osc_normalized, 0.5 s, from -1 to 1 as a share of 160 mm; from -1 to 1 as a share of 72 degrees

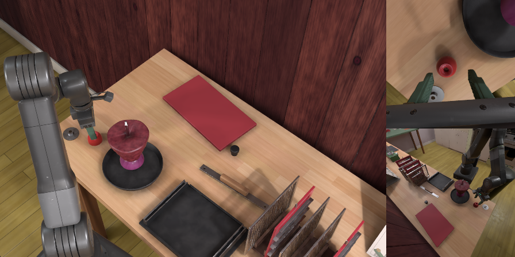R 433 269 81, 6 -5 -100, -69 -72 0, 60. Base. Camera -244 -587 1420, 51 34 -79, 56 -83 0

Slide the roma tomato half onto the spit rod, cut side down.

[0.052, 0.044, -0.094, 0.033, 0.037, 0.008, -0.11, 0.000, 0.000, 0.000]
